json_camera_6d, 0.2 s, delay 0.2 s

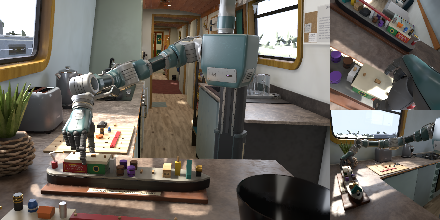R -225 133 873, 11 98 18, -7 19 -98, 41, tips 15 9 124, 15 84 126, 6 44 65, -10 42 58, -22 41 52. Base. Camera 419, 4 -98 -21
{"arm": {"position": [-0.225, 0.133, 0.873], "rotation": [0.992, -0.094, -0.085, -0.066, 0.189, -0.980], "gripper": 0.041, "thumb": [0.015, 0.009, 0.124], "index": [0.015, 0.084, 0.126], "middle": [0.006, 0.044, 0.065], "ring": [-0.010, 0.042, 0.058], "little": [-0.022, 0.041, 0.052]}, "base": [0.000, 0.000, 0.000]}

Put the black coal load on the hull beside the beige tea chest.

{"arm": {"position": [-0.228, 0.096, 0.902], "rotation": [0.993, -0.089, -0.084, -0.066, 0.185, -0.980], "gripper": 0.045, "thumb": [0.015, 0.006, 0.124], "index": [0.015, 0.088, 0.126], "middle": [0.006, 0.044, 0.073], "ring": [-0.010, 0.041, 0.064], "little": [-0.022, 0.040, 0.056]}, "base": [0.000, 0.000, 0.000]}
